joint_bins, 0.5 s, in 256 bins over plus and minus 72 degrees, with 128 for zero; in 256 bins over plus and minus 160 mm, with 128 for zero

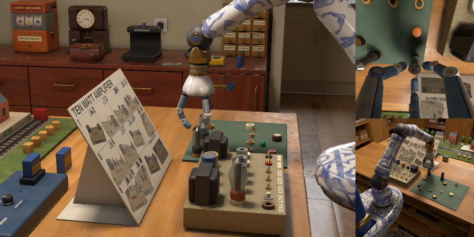R joints 8 34 -1 90 1 55 -74, 561 -77 105, 0 0 -100, 43 90 0, 40, tips 0 -28 147, 24 13 147, -24 14 146. Torso joints 510. Base. Camera 341 1435 594, 17 -94 -30, -98 -18 0

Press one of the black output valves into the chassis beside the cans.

128 131 128 130 128 123 128 54 128 132 128 124 126 128 132 127 127 128 128 128 128
